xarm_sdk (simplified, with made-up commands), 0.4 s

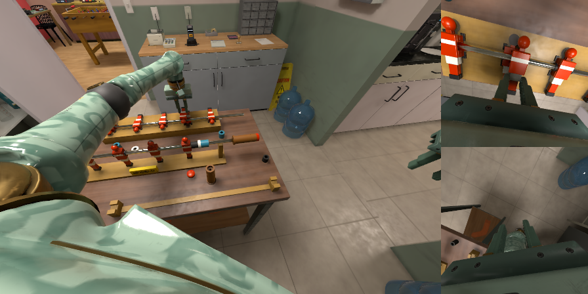R 507 -345 211, 18 -5 -98, -28 -96 0, 35. L 586 452 84, 0 0 -100, -55 83 0, 22. Base. Head 25 50. Camera 124 32 523, 58 27 -77, 43 -91 0
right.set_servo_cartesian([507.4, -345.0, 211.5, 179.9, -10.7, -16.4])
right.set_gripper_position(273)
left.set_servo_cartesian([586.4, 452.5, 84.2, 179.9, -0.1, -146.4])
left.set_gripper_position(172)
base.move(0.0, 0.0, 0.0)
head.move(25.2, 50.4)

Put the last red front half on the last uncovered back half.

right.set_servo_cartesian([507.3, -344.9, 211.7, 179.9, -10.7, -16.4])
left.set_servo_cartesian([595.3, 437.5, 76.0, 180.4, 0.3, -146.3])
left.set_gripper_position(96)
base.move(-0.1, 0.0, 0.0)
head.move(25.1, 50.4)
